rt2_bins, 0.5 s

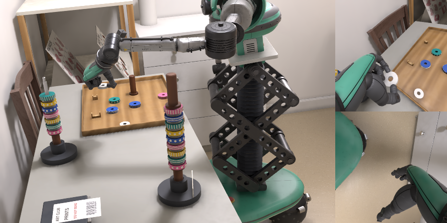R 7 -357 518, -69 16 -70, 60 -42 -68, 96, tips 15 -12 123, 21 106 124, 4 106 125, -13 107 122, -28 104 102. L 535 388 941, -12 -33 -93, -94 34 0, 19, tips 17 -22 107, 17 -68 107, 6 -44 67, -10 -41 59, -22 -40 54. Base. Camera 242 1763 1460, 5 -91 -41, -100 -2 -7

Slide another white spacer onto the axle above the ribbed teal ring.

0 128 128 128 128 128 128 0 128 128 128 128 128 128 128 128 128 128 128 128 128 128 128 147 143 149 128 128 200 211 128 128 128 128 128 128 128 128 128 128 128 128 128 128 128 128 128 128
